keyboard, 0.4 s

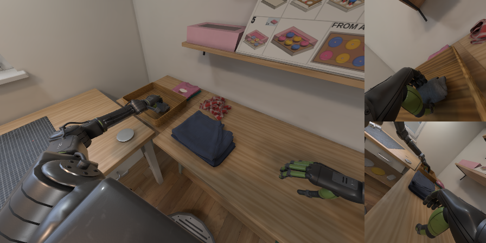R 371 439 135, -21 95 22, -67 -31 68, 52, tips 15 13 124, 21 80 125, 4 81 126, -12 81 122, -28 82 109. L -160 528 661, 15 89 43, -29 46 -84, 55, tips 15 -12 124, 21 -82 126, 4 -82 125, -12 -82 122, -28 -84 109. Base. Head 29 46. Camera 1432, 0 72 70, 100 0 0

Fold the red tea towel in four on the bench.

R> x1 L> r1 s2
